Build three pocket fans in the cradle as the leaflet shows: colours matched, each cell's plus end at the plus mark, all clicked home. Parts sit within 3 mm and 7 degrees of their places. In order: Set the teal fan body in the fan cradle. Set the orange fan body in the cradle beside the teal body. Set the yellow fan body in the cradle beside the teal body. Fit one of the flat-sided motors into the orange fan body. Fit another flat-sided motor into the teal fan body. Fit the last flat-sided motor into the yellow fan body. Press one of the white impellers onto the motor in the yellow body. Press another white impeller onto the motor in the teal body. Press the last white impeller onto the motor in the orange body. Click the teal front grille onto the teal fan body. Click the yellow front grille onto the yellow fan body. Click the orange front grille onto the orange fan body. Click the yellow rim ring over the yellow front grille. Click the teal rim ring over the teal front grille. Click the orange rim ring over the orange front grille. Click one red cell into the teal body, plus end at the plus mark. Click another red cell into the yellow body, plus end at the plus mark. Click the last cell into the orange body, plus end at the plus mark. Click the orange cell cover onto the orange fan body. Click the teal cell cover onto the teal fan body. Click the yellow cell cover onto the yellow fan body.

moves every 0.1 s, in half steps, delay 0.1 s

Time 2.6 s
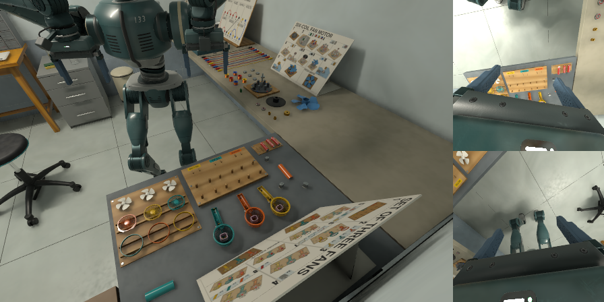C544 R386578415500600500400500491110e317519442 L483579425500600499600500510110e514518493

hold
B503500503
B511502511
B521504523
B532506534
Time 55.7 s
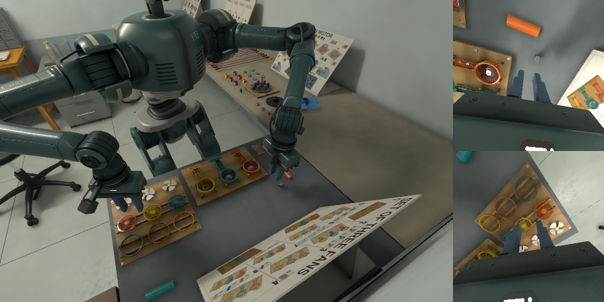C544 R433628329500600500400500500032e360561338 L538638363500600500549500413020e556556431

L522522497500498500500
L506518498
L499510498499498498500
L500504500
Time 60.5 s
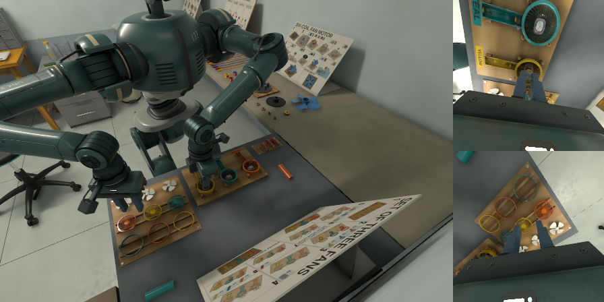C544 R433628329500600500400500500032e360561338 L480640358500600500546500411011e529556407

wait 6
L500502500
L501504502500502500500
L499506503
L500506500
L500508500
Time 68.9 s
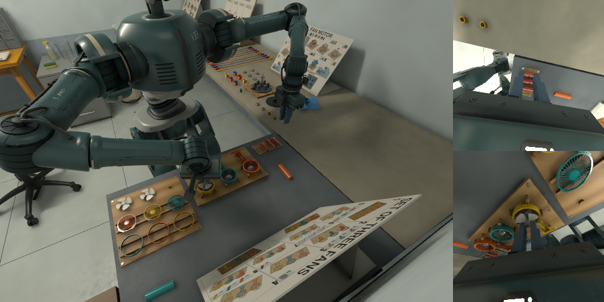C544 R479638360501593537400500502010e411562321 L556629427500600500546500411019e566554499

hold
hold
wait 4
R501504502
R501508502
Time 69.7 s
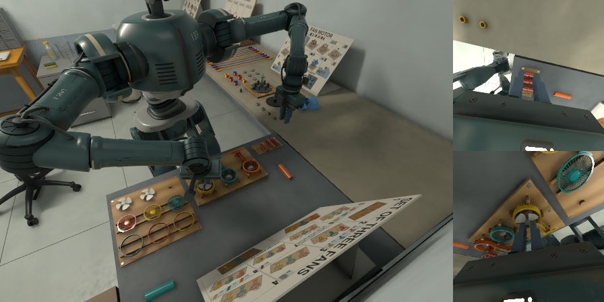C544 R479638360501593537400500502010e411562321 L556629427500600500546500411019e566554499

R501508502
R500504500
R498504501
R498504501
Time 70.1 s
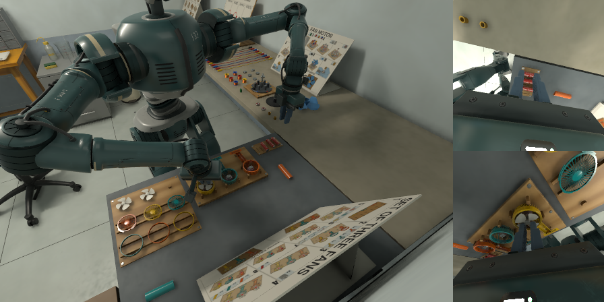C544 R479640360501593537400500502010e411563321 L556629427500600500546500411019e566554499

R500504500
R500504500
hold
hold
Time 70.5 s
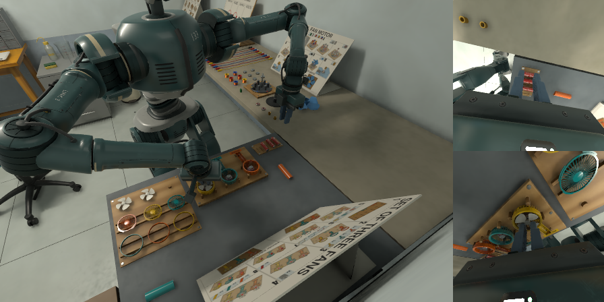C544 R479640360501593537400500502010e411563321 L556629427500600500546500411019e566554499

R500500500
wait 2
R500504500
R500508500
R500512500
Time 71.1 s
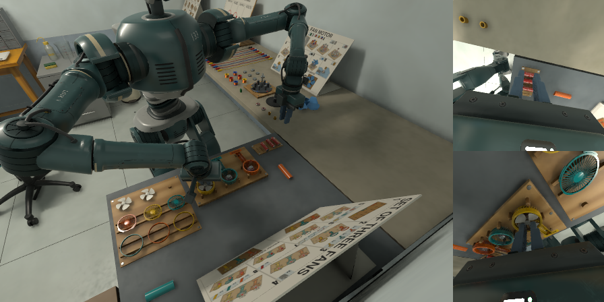C544 R479641360501593537400500502010e411563321 L556629427500600500546500411019e566554499

R500514500
R500516500
R500516500
hold
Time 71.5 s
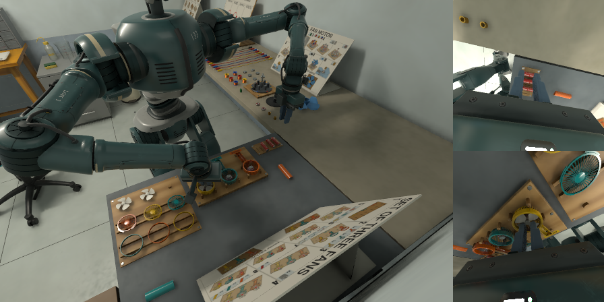C544 R479641360501593537400500502010e412564321 L555629427500600500546500411019e566554499

hold
R497510499
R497506499
R498502501
R498500501
hold
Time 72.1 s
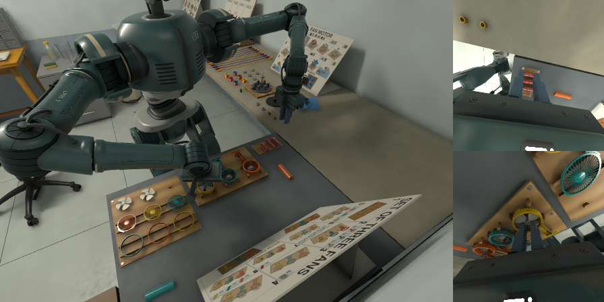C544 R479641360501593537400500502010e411564321 L556629427500600500546500411019e566554499

hold
R500500500500500500510
hold
hold
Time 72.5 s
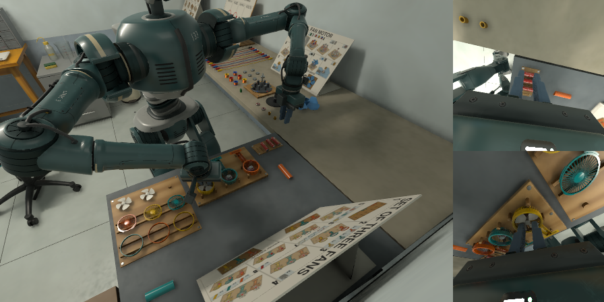C544 R479641360501593537400500502019e411564321 L556629427500600500546500411019e566554499

hold
R500496500
R497478499 L500500500
R491460497
R458466489e452476501
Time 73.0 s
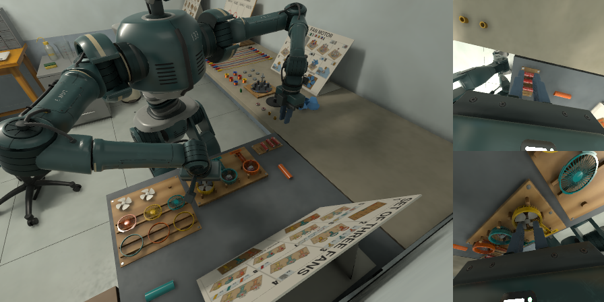C544 R479639360501593537400500502020e411563321 L556629427500600500546500411019e566554499

R422482482
R401494476501498502500
R397500475
R394500474
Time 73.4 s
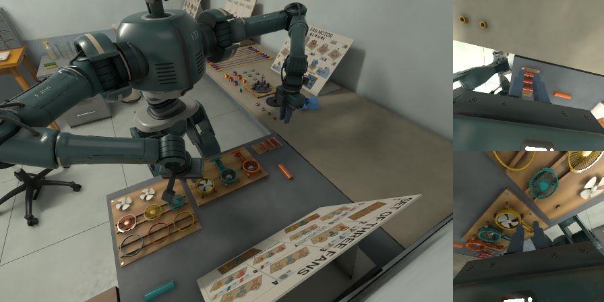C544 R461634356501593538400500502020e388560323 L555629427500600500546500411019e566554499

R394500474
R393500475
R393502475
R394504474498498501500
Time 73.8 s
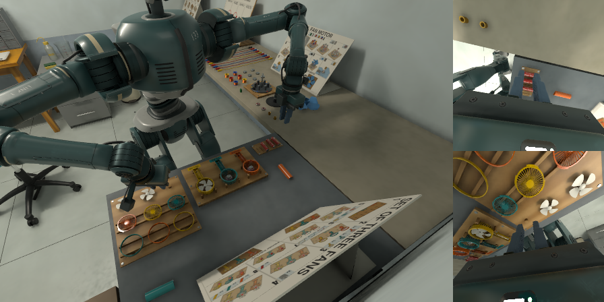C544 R438634351501593538400500502020e363563335 L556629427500600500546500411019e566554499

R397508475
R410518477
R431526483
R458528489
